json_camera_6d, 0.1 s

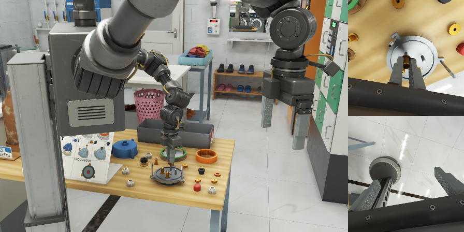R 221 33 699, -1 94 33, 26 32 -91, 110. L -15 193 1507, -1 94 33, 52 29 -81, 13. Base. Camera 765, 1 -94 -33
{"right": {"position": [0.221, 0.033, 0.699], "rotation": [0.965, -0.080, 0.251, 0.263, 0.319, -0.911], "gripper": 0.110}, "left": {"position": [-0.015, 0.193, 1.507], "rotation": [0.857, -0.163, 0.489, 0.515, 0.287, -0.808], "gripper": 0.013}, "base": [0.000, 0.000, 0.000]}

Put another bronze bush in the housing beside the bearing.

{"right": {"position": [0.221, 0.033, 0.699], "rotation": [0.965, -0.080, 0.251, 0.263, 0.319, -0.910], "gripper": 0.110}, "left": {"position": [-0.014, 0.195, 1.508], "rotation": [0.857, -0.162, 0.489, 0.515, 0.286, -0.808], "gripper": 0.000}, "base": [0.000, 0.000, 0.000]}
